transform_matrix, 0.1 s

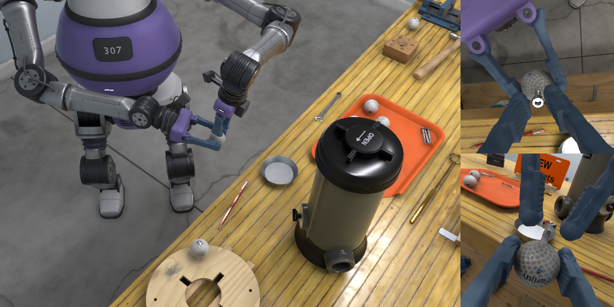R 539 288 86, 37 91 -18, 93 -38 1, 37. L 543 295 133, -9 -20 -98, -80 59 -5, 16. Camera 1415 199 1059, -64 9 -76, 11 99 2
right matrix: 0.062 0.927 0.370 0.539 0.167 -0.375 0.912 0.288 0.984 0.006 -0.178 0.086; gripper: 0.037
left matrix: -0.588 -0.804 -0.090 0.543 -0.779 0.593 -0.202 0.295 0.216 -0.048 -0.975 0.133; gripper: 0.016

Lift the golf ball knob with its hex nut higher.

right matrix: 0.061 0.927 0.371 0.539 0.166 -0.376 0.912 0.288 0.984 0.006 -0.177 0.086; gripper: 0.000
left matrix: -0.296 -0.951 -0.088 0.543 -0.930 0.308 -0.202 0.295 0.219 0.022 -0.975 0.136
